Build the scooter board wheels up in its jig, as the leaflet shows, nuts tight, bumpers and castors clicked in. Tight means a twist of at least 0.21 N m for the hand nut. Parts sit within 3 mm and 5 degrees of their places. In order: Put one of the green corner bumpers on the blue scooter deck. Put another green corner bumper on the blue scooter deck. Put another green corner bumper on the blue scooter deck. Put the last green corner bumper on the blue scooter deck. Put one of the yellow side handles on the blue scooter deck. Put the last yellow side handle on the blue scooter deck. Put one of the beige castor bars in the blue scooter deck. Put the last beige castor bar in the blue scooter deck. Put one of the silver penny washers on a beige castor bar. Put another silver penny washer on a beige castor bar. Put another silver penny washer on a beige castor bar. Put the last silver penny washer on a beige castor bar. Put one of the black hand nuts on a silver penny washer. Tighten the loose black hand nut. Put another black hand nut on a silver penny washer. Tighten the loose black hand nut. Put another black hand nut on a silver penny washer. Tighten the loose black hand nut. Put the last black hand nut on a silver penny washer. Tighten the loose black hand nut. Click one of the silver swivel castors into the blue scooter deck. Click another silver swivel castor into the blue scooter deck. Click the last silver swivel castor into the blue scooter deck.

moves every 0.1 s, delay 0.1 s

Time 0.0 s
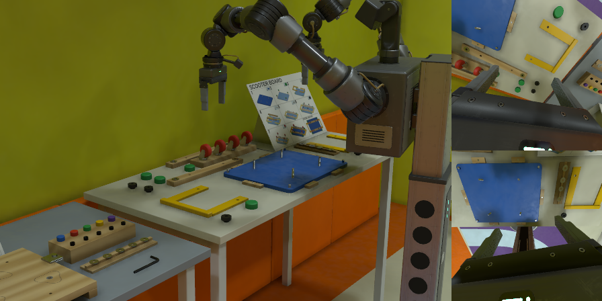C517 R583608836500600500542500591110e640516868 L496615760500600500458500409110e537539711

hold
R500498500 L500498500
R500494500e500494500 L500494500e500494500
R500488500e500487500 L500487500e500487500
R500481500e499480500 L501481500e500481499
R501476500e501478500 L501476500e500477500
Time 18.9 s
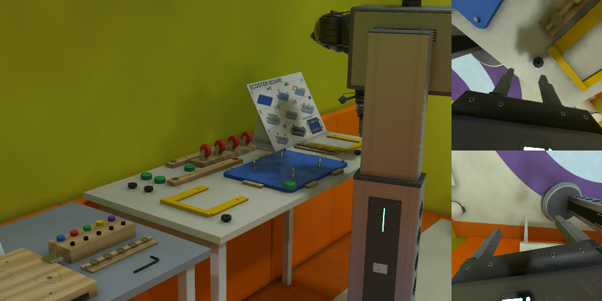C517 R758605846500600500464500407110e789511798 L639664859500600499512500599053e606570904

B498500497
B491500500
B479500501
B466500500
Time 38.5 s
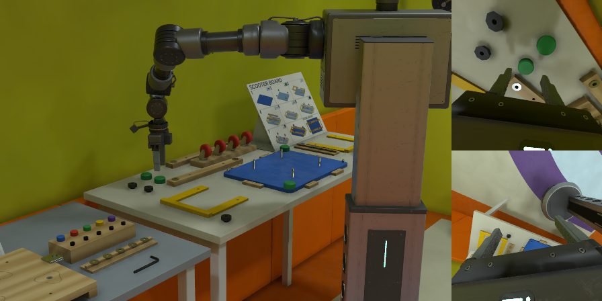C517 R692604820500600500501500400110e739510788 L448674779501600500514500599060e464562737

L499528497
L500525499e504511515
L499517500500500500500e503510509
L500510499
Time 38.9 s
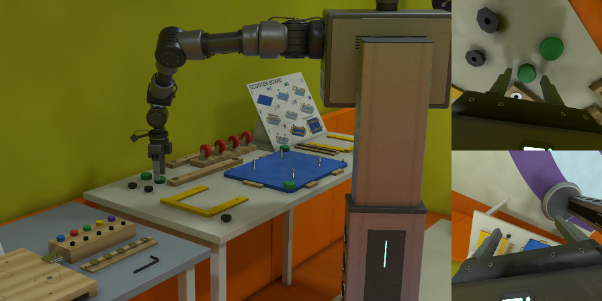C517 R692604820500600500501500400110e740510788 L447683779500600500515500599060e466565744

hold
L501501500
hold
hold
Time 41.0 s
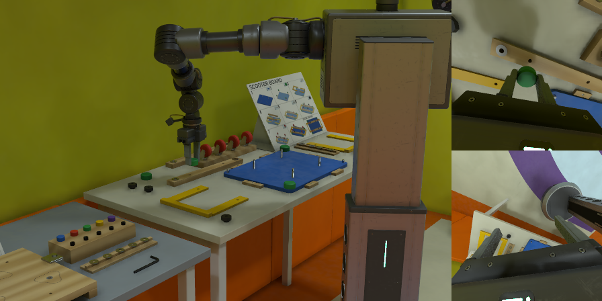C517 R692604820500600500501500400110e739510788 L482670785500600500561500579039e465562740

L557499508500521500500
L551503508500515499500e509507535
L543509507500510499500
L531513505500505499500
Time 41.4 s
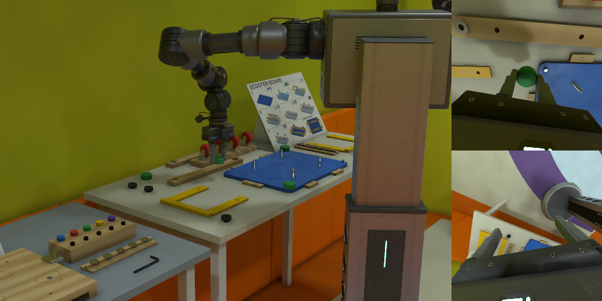C517 R693604820500600500501500400110e739510788 L501671788500600500577500564039e467564750

L518514502
L508512501500501500500
L503508500
L501504499500500500500
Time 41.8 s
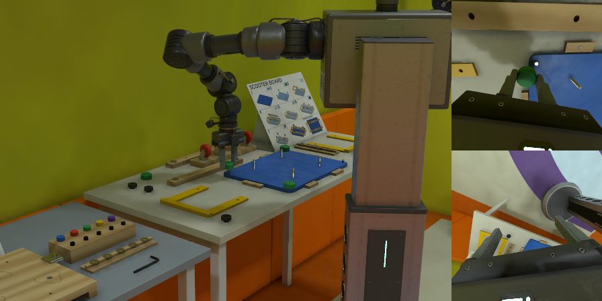C517 R692604820500600500501500400110e739510788 L507676789500600500579500561039e470568759

hold
L500500500
hold
hold
L500500500
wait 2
L500500501
L500500503
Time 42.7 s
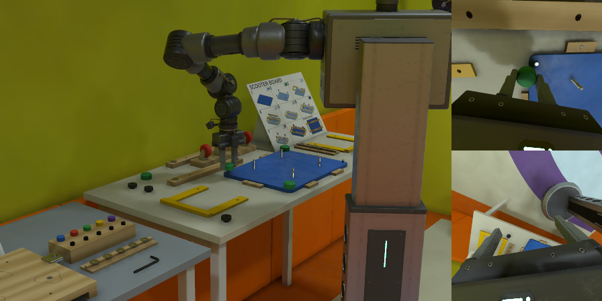C517 R693604820500600500501500400110e740511788 L507677790500600500579500561039e470568760

L500500506
L500500507
L500501506
L499501506
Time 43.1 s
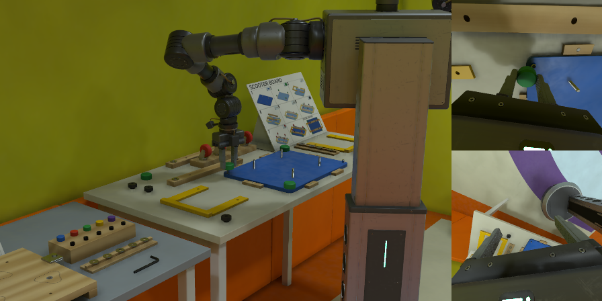C517 R693604820500600500501500400110e740511788 L507677792500600500579500561039e471568761

L499501506
L499500506
L500500506
L500500506
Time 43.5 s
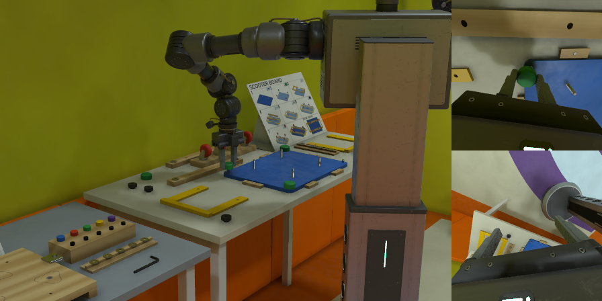C517 R692604820500600500501500400110e740511788 L507677794500600500579500561039e471569762

L500501506
L500502506
L500504505
L500505502
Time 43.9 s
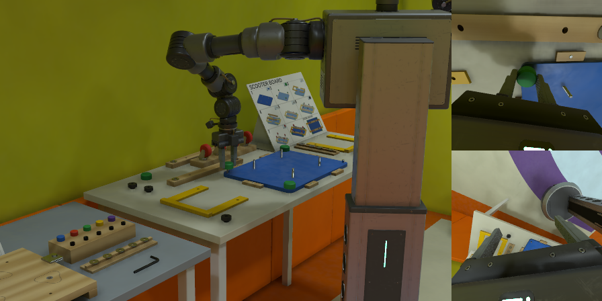C517 R693604820500600500501500400110e740511788 L507678797500600500579500561039e472569764

L500506500
L500506500
L500506500
L500506500
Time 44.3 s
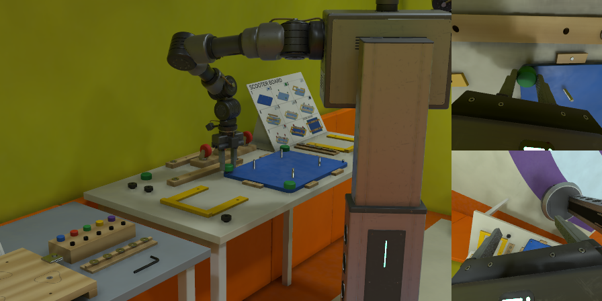C517 R693604820500600500501500400110e740510788 L507680797500600500579500561039e472570765

L500506500
L499506500
L500505500
L500506500
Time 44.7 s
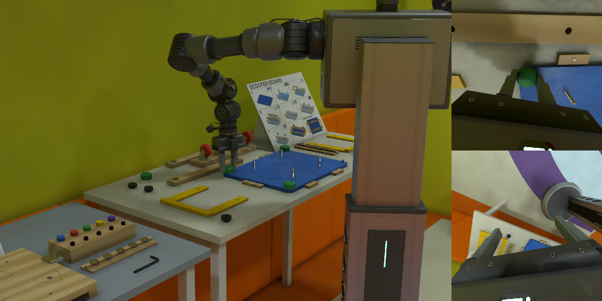C517 R693604820500600500501500400110e740510788 L507682797500600500579500561039e473571766

L500508500
L499509500
L499501501500500500500
hold
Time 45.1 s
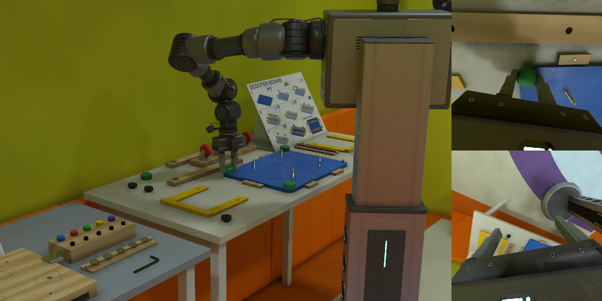C517 R693604820500600500501500400110e739511788 L507682797500600500579500561039e473571766

hold
hold
hold
hold
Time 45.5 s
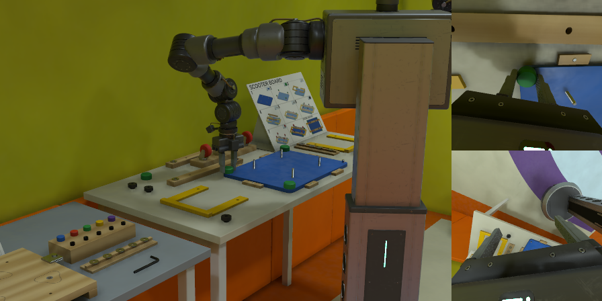C517 R693604820500600500501500400110e740511788 L507682797500600500579500561039e473571766

L500500500
L500499500
L500499500500500499500
hold
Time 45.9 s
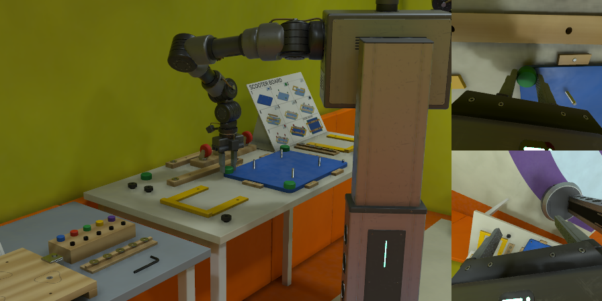C517 R692604820500600500501500400110e740511788 L507682797500600500579500561039e473571766

hold
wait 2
L500499500500500500522
hold
hold
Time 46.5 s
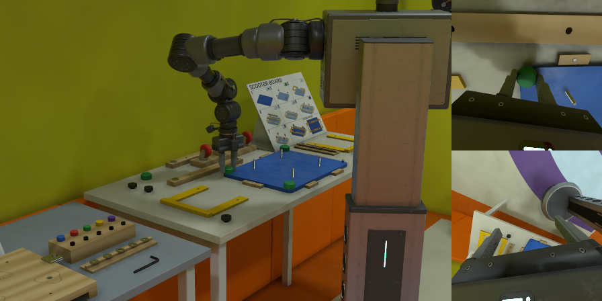C517 R692604820500600500501500400110e740510788 L507682797500600500579500561044e473571766

hold
hold
L500500500
L500496500
L500488500
